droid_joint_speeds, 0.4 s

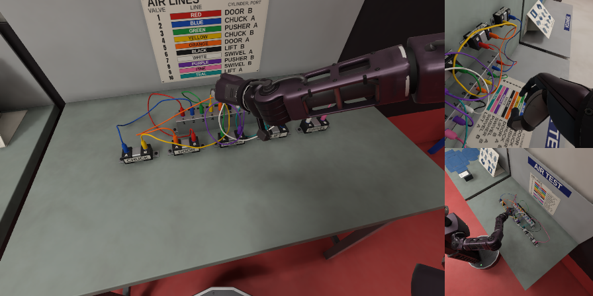R joints 115 31 -128 114 8 -38 39, 591 -25 206, 88 -15 -45, 17 99 1, 15, tips 14 20 91, 14 59 92, 5 37 62, -9 34 55, -18 33 50. Torso joints 670. Base. Head 0 50. Camera 129 -1 526, 64 0 -77, 0 -100 0

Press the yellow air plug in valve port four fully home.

[0.00, 0.02, 0.00, 0.01, -0.01, 0.01, 0.00, 0.81, 0.000, 0.000, 0.000, 0.000, 0.000, 0.000, 0.000, 0.000, 0.000, 0.000, 0.000, 0.000, 0.000, 0.000, 0.000, 0.000, 0.011, 0.193, -0.102, 0.00, 0.00]
